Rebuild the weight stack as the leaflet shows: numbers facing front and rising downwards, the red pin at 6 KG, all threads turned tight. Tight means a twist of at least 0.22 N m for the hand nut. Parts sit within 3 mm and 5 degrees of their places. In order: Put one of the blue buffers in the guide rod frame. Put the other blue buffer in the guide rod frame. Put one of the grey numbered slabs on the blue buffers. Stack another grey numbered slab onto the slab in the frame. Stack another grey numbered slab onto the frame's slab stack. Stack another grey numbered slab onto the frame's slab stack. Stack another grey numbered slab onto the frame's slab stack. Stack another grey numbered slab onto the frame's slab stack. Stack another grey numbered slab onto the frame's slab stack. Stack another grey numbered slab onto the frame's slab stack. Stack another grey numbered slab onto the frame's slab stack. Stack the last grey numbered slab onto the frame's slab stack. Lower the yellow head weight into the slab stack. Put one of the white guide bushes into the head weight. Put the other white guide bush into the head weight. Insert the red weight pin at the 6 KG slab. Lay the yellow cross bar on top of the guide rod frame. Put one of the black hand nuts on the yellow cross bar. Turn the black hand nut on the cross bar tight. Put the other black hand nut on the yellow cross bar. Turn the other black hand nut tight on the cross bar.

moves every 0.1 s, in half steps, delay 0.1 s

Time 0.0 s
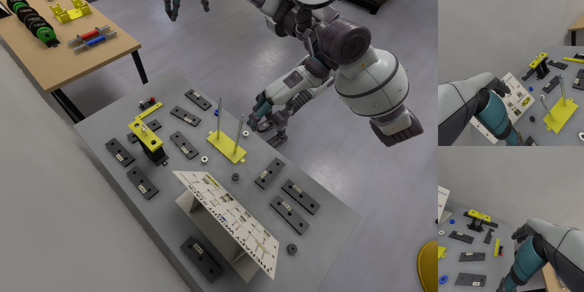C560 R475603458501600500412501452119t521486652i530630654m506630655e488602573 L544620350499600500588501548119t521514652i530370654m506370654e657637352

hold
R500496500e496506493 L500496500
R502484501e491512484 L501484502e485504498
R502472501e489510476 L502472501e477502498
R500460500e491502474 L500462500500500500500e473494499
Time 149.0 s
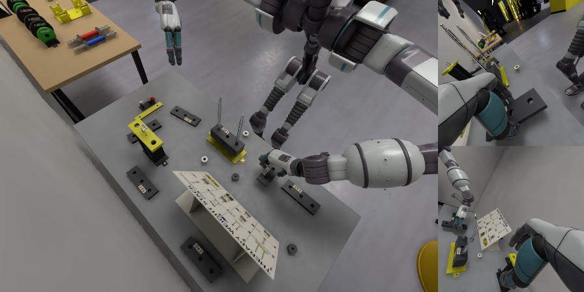C560 R464622418504595469513469406067t521514653i529601655m506601655e467600570 L566703340499600501573502432049t521478653i530409655m506408655e683598317

Re498504499 L504422551500544500500t503463490m500513495e501524498
L504412572500554500500e484510494
L497404586500560500500e454482486
L491404592499562498500e434464481
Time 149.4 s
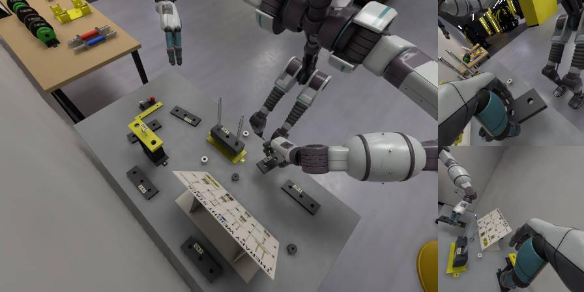C560 R464622418504595470513469406067t521514653i529601655m506601655e467601570 L567689350498600501550502413049t521479653i530409655m506408654e683601317

L484402590499562498500e414456481
Re502492501 L474398584500562500500e397448481
L462400579502564499500e380440486
L452402572501564498500e361440493
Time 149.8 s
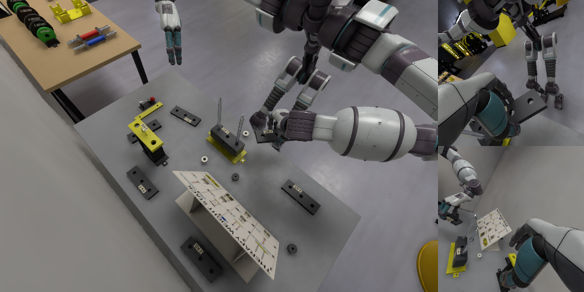C560 R464621418504595469513469406067t521514653i529601655m506601655e467600570 L564669368498600500506501400049t521479653i530409655m506408654e666593313

Re501500502 L438398559499564498500e353444502
L426396548500562500500e350442513
L416402532502560499500e349446524
L407410518499556498500e353458531
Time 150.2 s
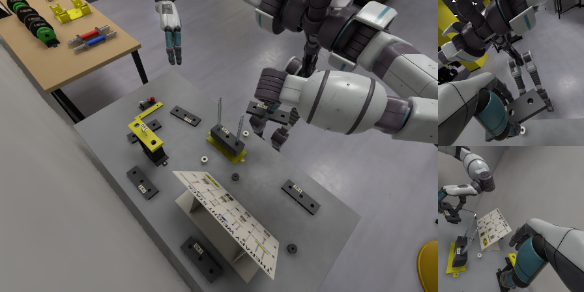C560 R464621418504595469513469406067t521514653i529601655m506601655e467600570 L551649381499600501460500408049t521479653i530409655m506408654e637580313

L396418500500544500500e367464537
L390430485500532500500e382472539
L397452473498518501500e404484535
L410472469e427492529
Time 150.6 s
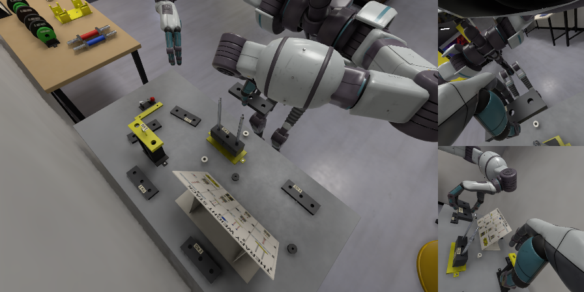C560 R464622418504595470513469406067t521514653i529601655m506601655e467600570 L530633382500600502432502427049t521479653i530409655m506408654e608574320

L439496474e452498520
L466512483e474504509
L488512493e490504503
hold
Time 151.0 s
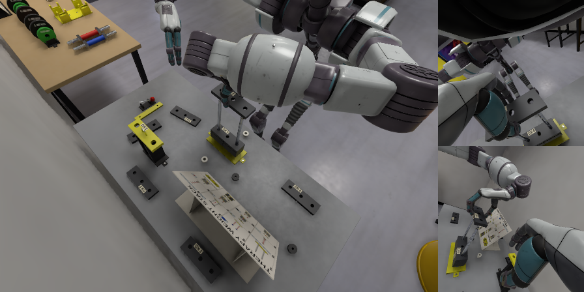C560 R463622418504595470513469406067t521514653i529601655m506601655e467600570 L516632377501600502430502429049t521479653i530409655m506408654e597574324

hold
hold
L500494500
hold
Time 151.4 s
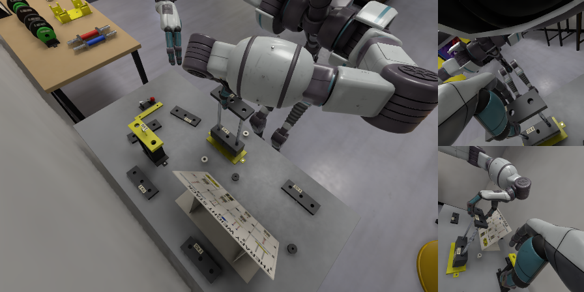C560 R464622418504595469513469406067t521514653i529601655m506601655e467600570 L515633376500600501430501429049t521479653i530409655m506408654e596574324

hold
hold
L503502503496502501500
L504512505494502502500
